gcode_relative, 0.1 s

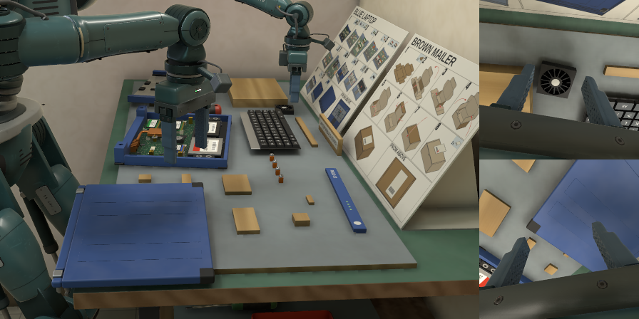R 455 -239 124, 0 0 -100, -36 -93 0, 78. L 585 388 60, 0 0 -100, 15 -99 0, 59. Base. Camera 707 -1206 506, -15 92 -37, 98 17 3

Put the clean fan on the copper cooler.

T2 G91 G1 X0.3 Y0.3 Z-8.2 A0.1 B-0.2 C0.0 S59.5
